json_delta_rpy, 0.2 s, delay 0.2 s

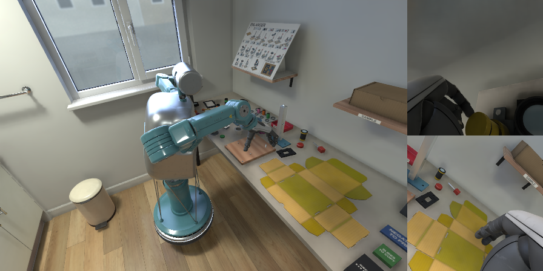R 382 -385 1042, 0 0 -100, 100 0 0, 96, tips 15 -12 123, 21 106 124, 4 106 125. L 248 649 808, 0 0 -100, 76 -65 0, 20, tips 17 -22 107, 17 -70 108, 6 -44 66. Base. Camera 49 -941 1541, 15 81 -57, 97 -25 -9

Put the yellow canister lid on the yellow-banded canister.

{"left": {"position": {"x": 0.4, "y": 1.1, "z": 6.2}, "grip": 0.25, "index": {"index_x": 0.0, "index_y": -1.1, "index_z": -0.5}, "middle": {"middle_x": 0.0, "middle_y": 0.0, "middle_z": 1.9}}}
